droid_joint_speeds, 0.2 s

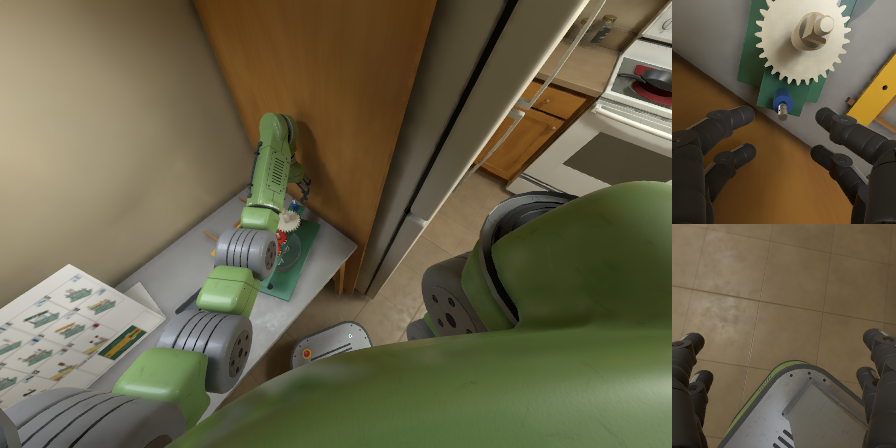R joints 0 -13 -13 19 133 26 83, -171 -260 566, -40 -25 -88, -64 76 8, 126, tips 18 -74 147, 18 74 147, -18 74 147, -18 -74 147. L joints -26 34 33 40 128 135 42, 590 -47 1043, 1 2 -100, 39 92 2, 50, tips 18 33 147, 18 -32 147, -18 -33 146, -18 33 147. Torso joints 831. Base. Head -20 60. Camera 95 -24 1660, 47 -17 -87, -34 -94 0

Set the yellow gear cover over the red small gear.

[0.01, 0.01, -0.03, 0.02, 0.00, 0.01, -0.01, 0.00, 0.000, 0.000, 0.000, 0.000, 0.000, 0.000, 0.000, 0.000, 0.000, 0.000, 0.000, 0.000, 0.12, -0.11, 0.40, -0.10, -0.25, 0.34, -0.56, 0.48, 0.000, 0.011, 0.000, 0.000, 0.000, 0.000, 0.000, -0.010, 0.000, 0.000, 0.010, 0.000, 0.000, 0.000, 0.000, 0.00, 0.00, 0.00]
